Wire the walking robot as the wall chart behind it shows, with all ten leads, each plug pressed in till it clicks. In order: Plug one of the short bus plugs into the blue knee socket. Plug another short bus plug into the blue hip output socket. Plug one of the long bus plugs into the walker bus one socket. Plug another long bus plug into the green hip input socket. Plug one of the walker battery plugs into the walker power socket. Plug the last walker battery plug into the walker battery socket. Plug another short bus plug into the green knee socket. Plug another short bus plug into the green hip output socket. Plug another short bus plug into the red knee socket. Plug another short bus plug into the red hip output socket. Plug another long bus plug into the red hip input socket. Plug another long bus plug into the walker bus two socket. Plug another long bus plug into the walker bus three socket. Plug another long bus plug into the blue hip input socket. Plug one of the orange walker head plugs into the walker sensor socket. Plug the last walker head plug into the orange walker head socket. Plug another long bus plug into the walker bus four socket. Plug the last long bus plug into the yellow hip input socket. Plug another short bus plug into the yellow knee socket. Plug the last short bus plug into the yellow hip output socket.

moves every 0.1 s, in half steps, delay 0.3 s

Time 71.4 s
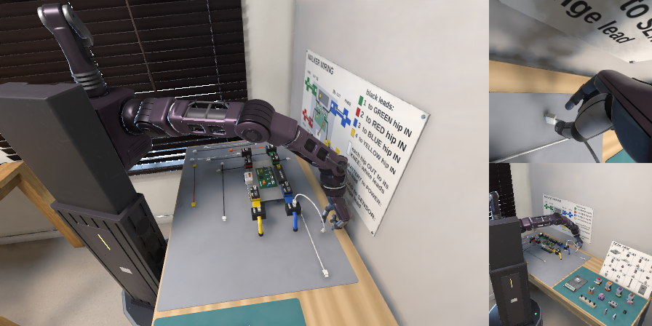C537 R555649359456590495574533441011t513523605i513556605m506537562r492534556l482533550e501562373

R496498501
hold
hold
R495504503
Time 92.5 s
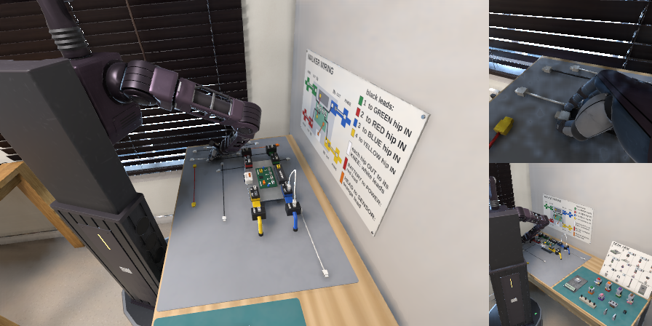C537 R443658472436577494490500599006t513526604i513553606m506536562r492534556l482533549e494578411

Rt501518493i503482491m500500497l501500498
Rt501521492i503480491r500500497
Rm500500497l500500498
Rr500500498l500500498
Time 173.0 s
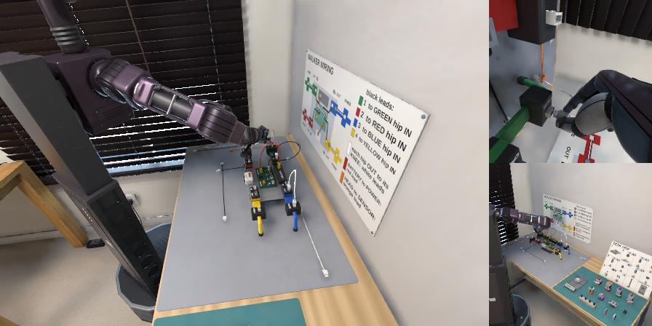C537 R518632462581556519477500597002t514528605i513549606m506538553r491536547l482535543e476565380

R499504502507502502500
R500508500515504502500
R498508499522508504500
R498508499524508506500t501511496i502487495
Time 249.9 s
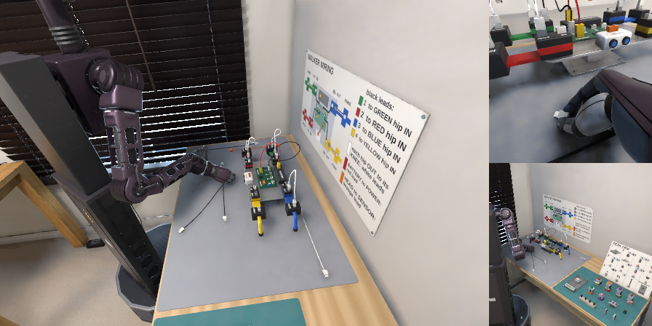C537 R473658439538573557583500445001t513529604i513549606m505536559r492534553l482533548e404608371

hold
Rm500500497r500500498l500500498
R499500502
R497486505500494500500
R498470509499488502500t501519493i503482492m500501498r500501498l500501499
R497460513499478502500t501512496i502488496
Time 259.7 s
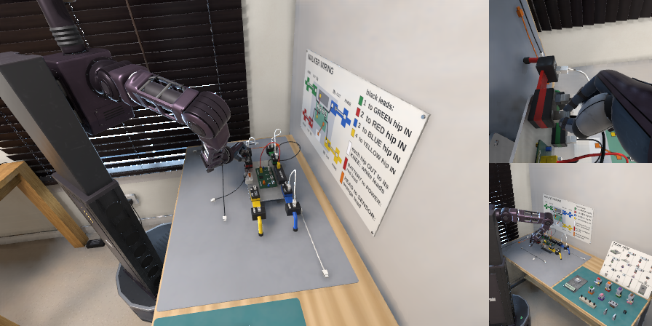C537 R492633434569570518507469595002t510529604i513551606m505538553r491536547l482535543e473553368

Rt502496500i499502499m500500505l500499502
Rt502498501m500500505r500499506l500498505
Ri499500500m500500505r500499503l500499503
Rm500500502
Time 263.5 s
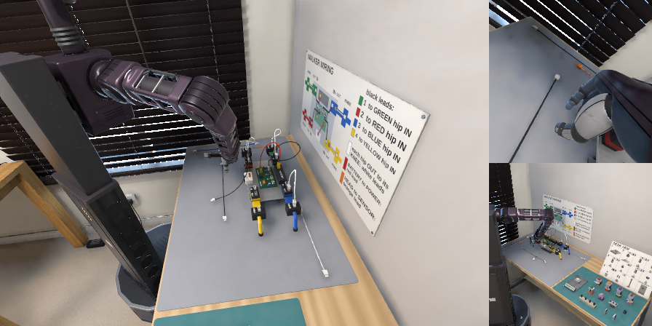C537 R469641429487599505496495600012t512522605i513556605m505537562r491534555l482533550e473544366

R470522404494494518500
R474526426495496514500
R479530452496496509500
R484528477
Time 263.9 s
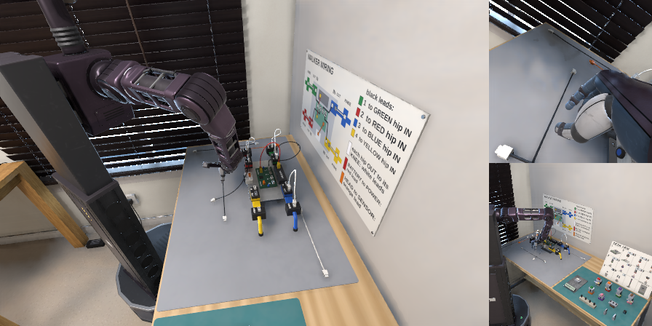C537 R465643414476597502494497600012t512522605i513556605m505537562r491534555l482533550e472542365

R490522492
R494512500
R496504501
hold
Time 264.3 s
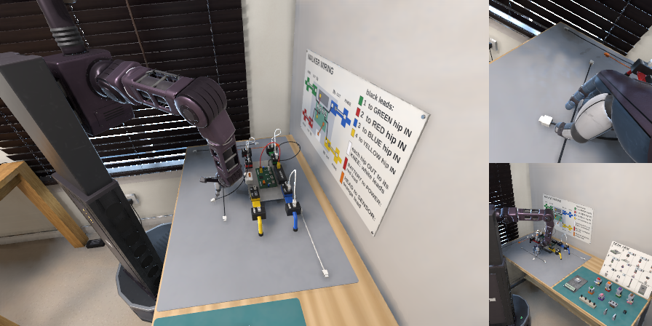C537 R461649403469595499491498600012t512522605i513556605m505537562r491534555l482533550e472544365

hold
hold
hold
R497506503
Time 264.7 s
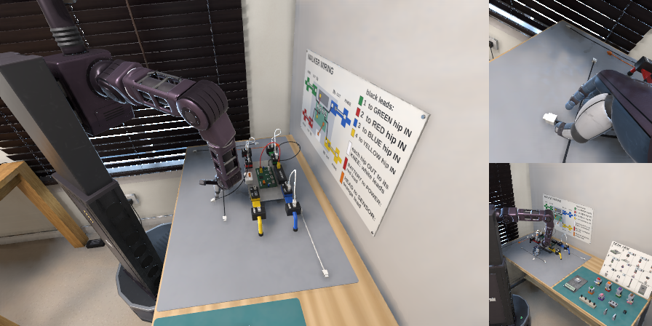C537 R460650402469595499491499600012t512522605i513556605m505537562r491534555l482533550e472546365

R494512502498500501500
R490520501
R488524501498500501500
R488524501
R490520501
R492516500
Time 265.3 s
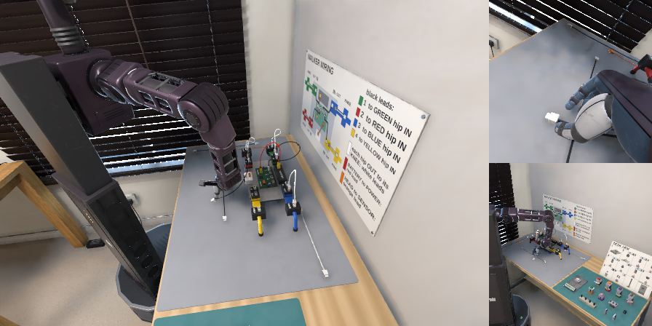C537 R459653402468595498491499600012t512522605i513556605m505537562r491534555l482533550e472548366

R494512502
hold
hold
hold
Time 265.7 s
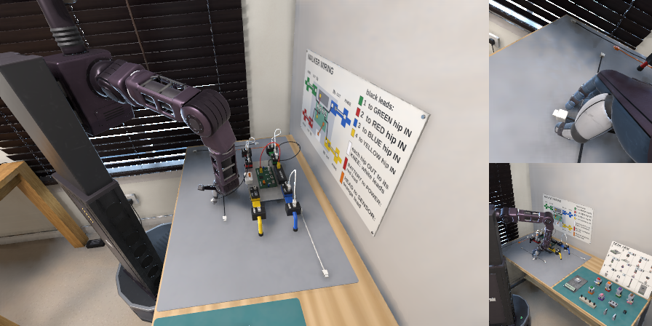C537 R457657402468595498491500600012t512522605i513556605m505537562r491534555l482533550e473552368

Rt500506500i500496500
hold
Rt500505500i500495500
Rt500505500i500495500
Rt500505500i500495500
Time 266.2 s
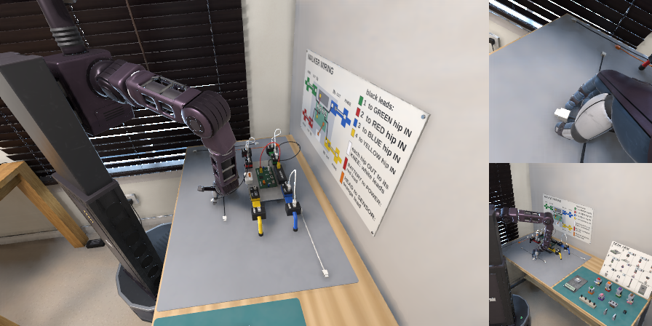C537 R457658402468595498491500600010t512523605i513556605m505537562r491534555l482533550e473552368

Rt500501499i500498499
Rt501509497i502491497m500500499r500500499l500500499
Rt502516493i503484493m500500497r500500497l501500498
Rt502521491i503480491
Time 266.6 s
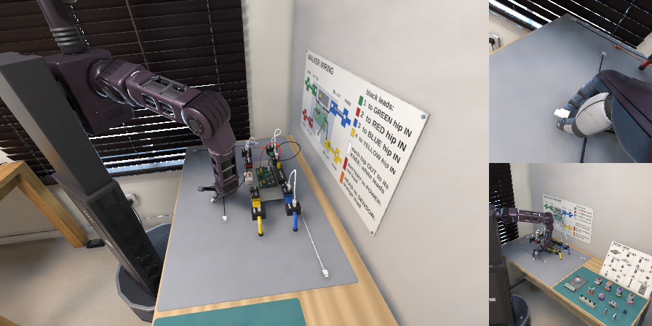C537 R457658402468595498491500600003t512528605i513551606m505537562r491534555l482533550e473552368

Rt502520492m500500497l501500498
Ri501481491m500500497r500500498l501500498
Rt506518493i497481491r500500498
Rt510517493m500500497r500500498l500500498
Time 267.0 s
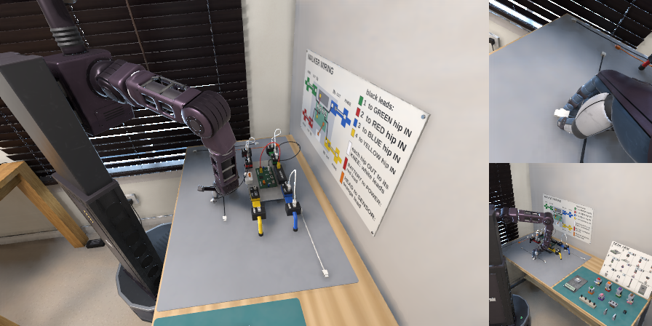C537 R457658402468595498491500600000t512530604i519549605m506537560r491534553l482533548e473552368

Ri502482492r500500498l500500498
hold
Rm500500498r500501498l500500498
hold
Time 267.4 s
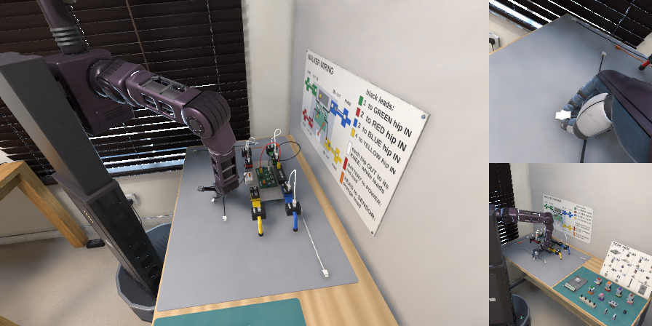C537 R457658402468595498491500600001t510530604i513549605m506537557r492534551l483533546e473552368

hold
R499488502499502498500t502520492m500501498r500501498l500501499
R497470505503502495500
R498454507508500490500
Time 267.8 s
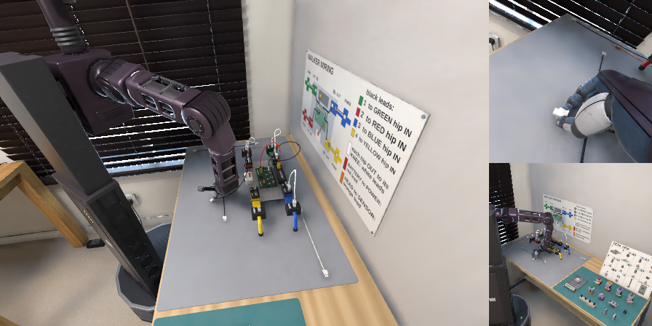C537 R457658402468595498491500600001t515529604i516549605m506537554r492535549l482533544e473552368

R499446511514500482500
R500442516517500477500
R499440521520500474500
R499442521521498472500
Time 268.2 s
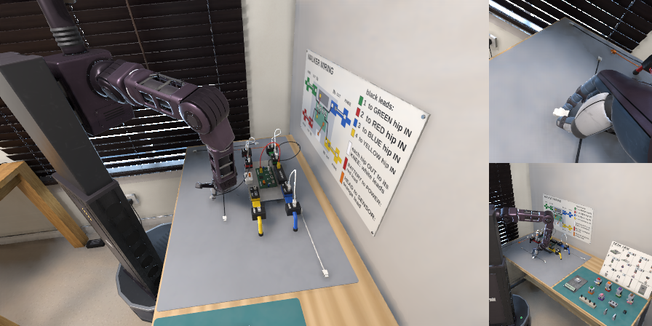C537 R457651403473596501492497600001t514529604i516549605m506538552r492536547l482534543e472545365

R500444523522498467500
R506444521520498466500
R514444521518500466500
R527446517514502467500
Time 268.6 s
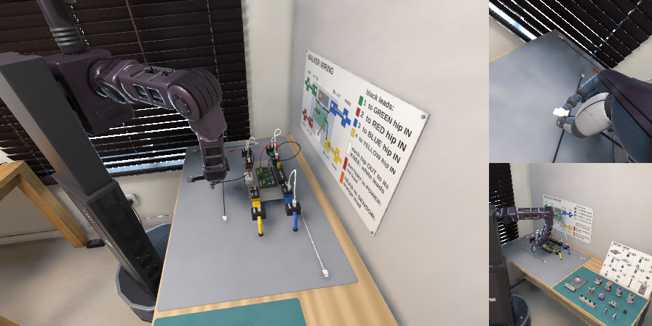C537 R458641407489599512490487599001t514529604i516549605m506538552r492536547l482534543e470537362

R542444518510508468500e465466470
R559446513505514472500
R570452508500518477500
R579458502497522480500
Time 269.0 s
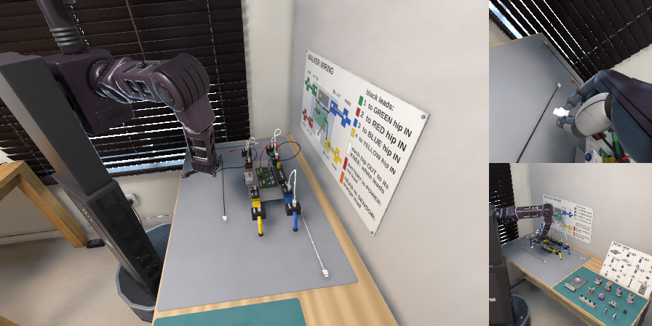C537 R461630411512596525486477596001t514529604i516549605m506538552r492536547l482534543e465530357

R583464501494524485500
R587468500493526489500
R589474499491528490500t504520492r500501500l500501500
R589480499490526486500
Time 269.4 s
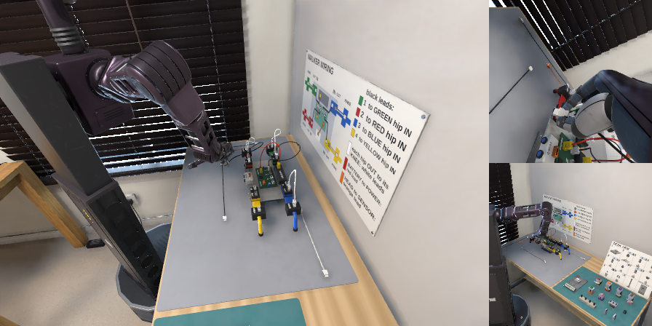C537 R478619412533592522496479598001t514529604i516549605m506538552r492536547l482534543e457523351

R588488503489522482500
R579502508486516477500
R568516513484508471500
R548530516485500469500
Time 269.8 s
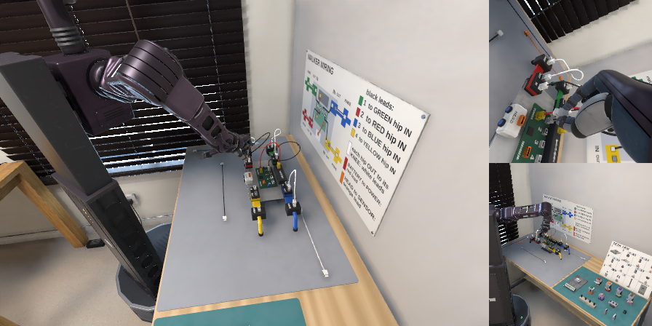C537 R497614411543590509512484598001t515529604i516549605m506538552r492536547l482535543e457524351

R530540519489492466500
R513546519491486467500
R505548519494484469500
R503548518496486470500
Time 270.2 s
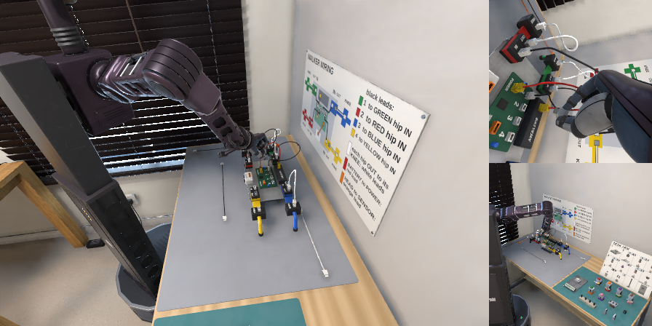C537 R509616413557582500514490598001t515529604i516549605m506538552r492536547l482535543e464526358

R502546516497488474500
R501542512498488478500
R501538510500490484500
R498534509501494489500
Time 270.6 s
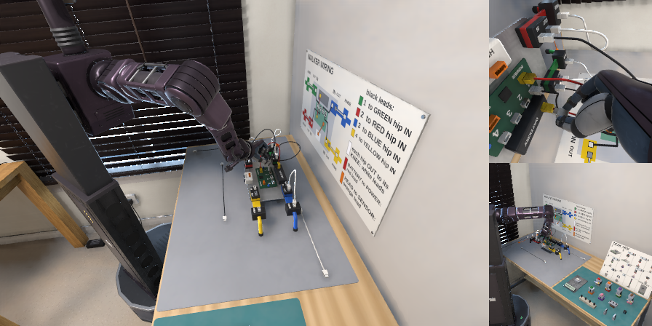C537 R512625416573568503503493600001t515529604i516549605m506538552r492536547l482535543e470537362

R498530507500496494500t500520492i502481492
R499520502499498496500
hold
hold
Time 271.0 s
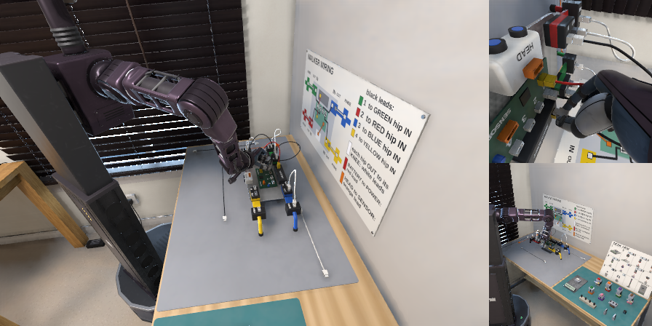C537 R513633419581558508495493600001t515529604i516549605m506538552r492536547l482535543e473546366

hold
hold
R499500502
R499500502496500499500
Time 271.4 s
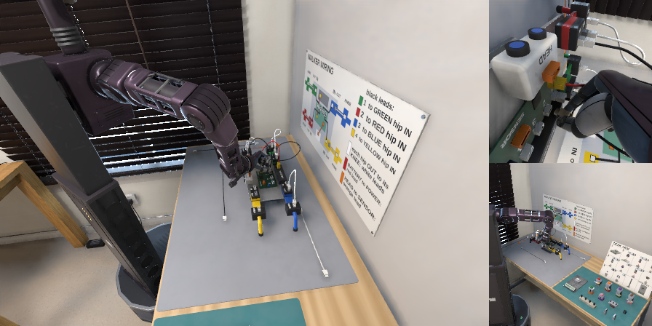C537 R513636419582557509494493600001t514530604i513550605m506538552r492536547l482535543e473549367

R499502504487498497500
R501504504480498495500
R501506504480498495500
R499506504484498496500
hold
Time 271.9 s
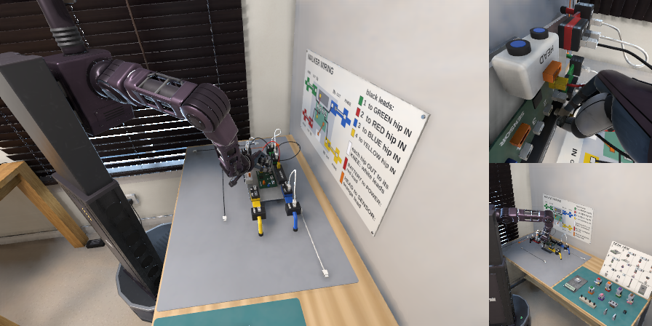C537 R513636419583556505493501600001t514530604i513550605m506538552r492536547l482535543e473548367

hold
hold
R499504498
R499506498
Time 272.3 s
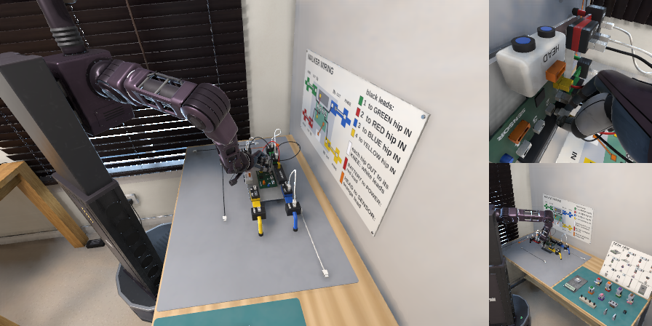C537 R513637419583555502492507599001t514530604i513550605m506538552r492536547l482535543e473548368

R499510498506500500500
R499512498515504500500
R499512498523506500500
R499512498527508501500
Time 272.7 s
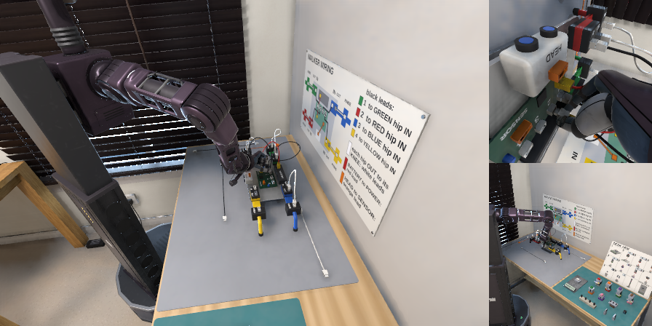C537 R513637419583555502492507599001t514530604i513550605m506538552r492536547l482535543e473549368

hold
R498508499506502500500
hold
hold
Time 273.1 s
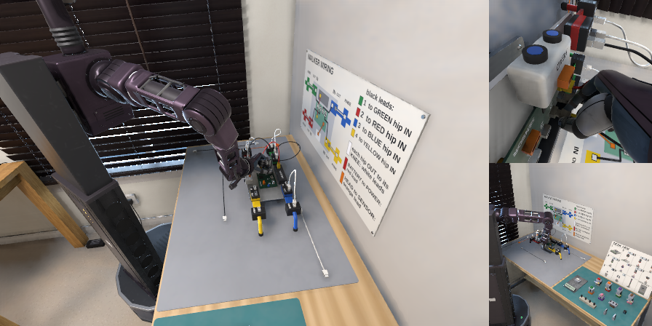C537 R513638419583555508497491600001t511530604i513550605m506538552r492536547l482535543e474552369

R500506500
hold
R500508500509502502500
R500510500519506501500
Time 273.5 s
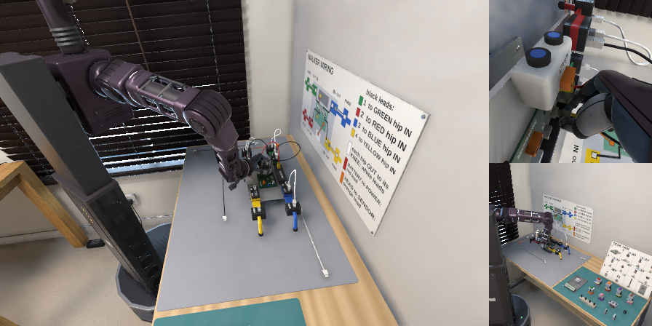C537 R513638419584554508497490599001t511530604i513550605m506538552r492536547l482535543e474553369

R498512499528508503500
R499514498532510502500
R500516500530510502500
R500516500526508503500
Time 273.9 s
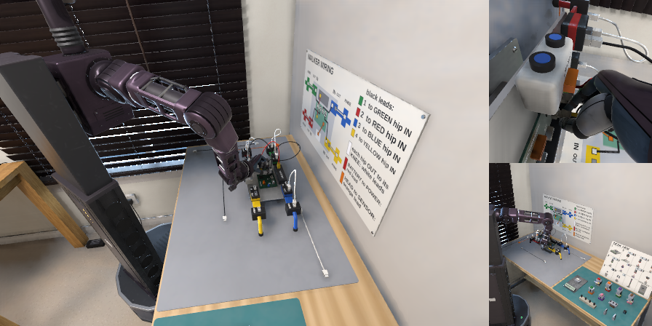C537 R513639419584554512500478598001t510530604i513550605m506538552r492536547l482535543e474556370

R500512500517506502500
hold
hold
R502502499
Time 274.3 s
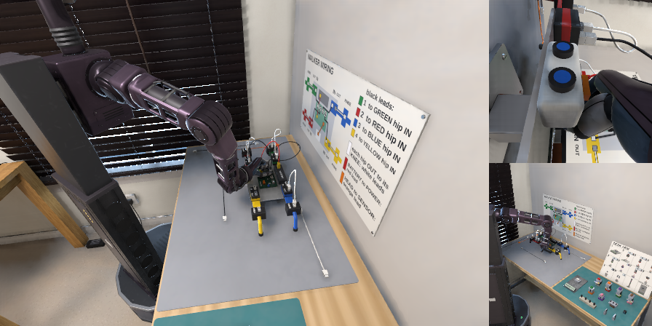C537 R513640419584552516505462592000t507531603i513550605m506538552r492536547l482535543e473560371

R502498499t508518493i504479491
R502496499t507512496i503484494m500499502r500499501l500500501
Rt506501500i501496498m500499503r500499503l500499503
Rt505493501i499503499m500499508r500499504l501497505
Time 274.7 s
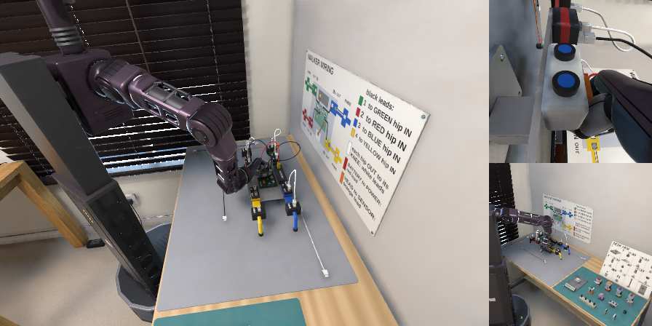C537 R513640419584552516506461592000t507532603i513551606m506538552r492536547l482535543e473561372

Rt504492501i498504499m500500505r500499503l501498505
R500500500t504493501i499504500m500500503r500498504
Rt502494501m500500502l500500502
Rt502494501r500499503
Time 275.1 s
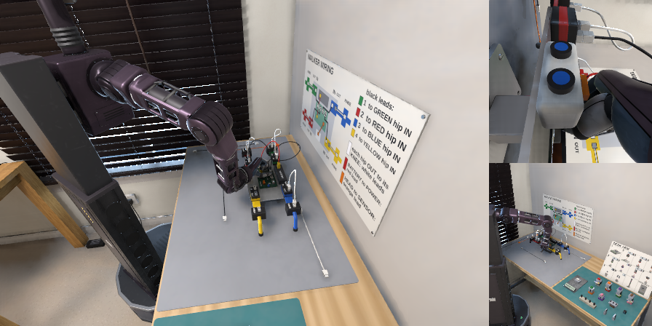C537 R513640419584552516507461592005t512528604i513554605m506537559r492535551l482532548e473560371

Rt501493502l500500501
Rt501492502m499500502
hold
Rt500491501
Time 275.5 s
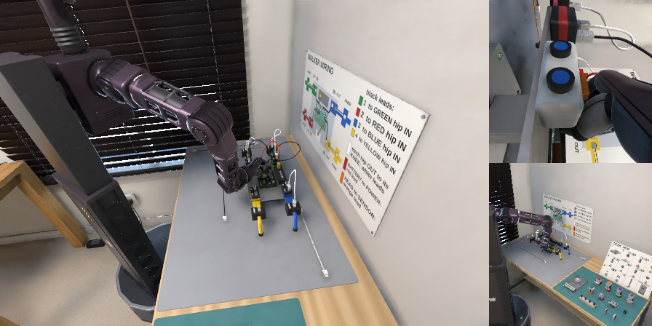C537 R513640419584552516507461592006t513527604i513556605m506536560r492533555l482532550e473560371

Rm500500501
R498500499t500490502i499500501
R491496498t500490502
R484488496501500502500t500487501i499501500
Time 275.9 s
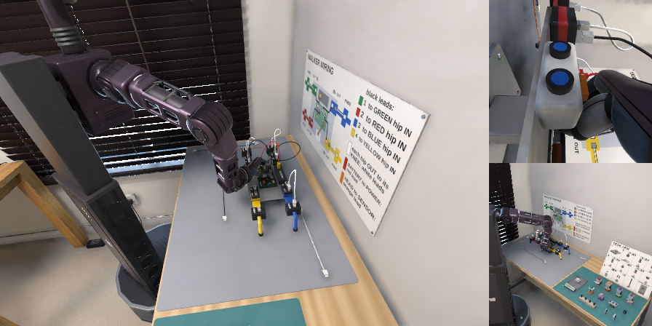C537 R513640419584552516507461592007t513527604i513556605m505536562r492533555l482532550e473560371

R476480494503502505500i500501500
R471476493507504511500t499490500i500501499
R471476493511508518500t499502500
R474478495515512525500t499507500
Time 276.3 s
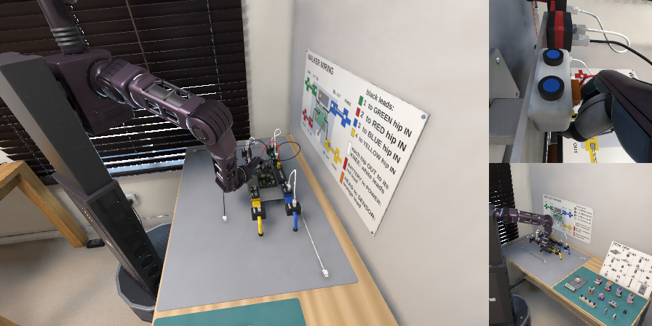C537 R511638418583553516507461592014t514519605i512556606m505536562r492533555l482532550e473559371

R476480496520514530500
R481482497521516532500
R482482494521516532500
R480482495521516532500
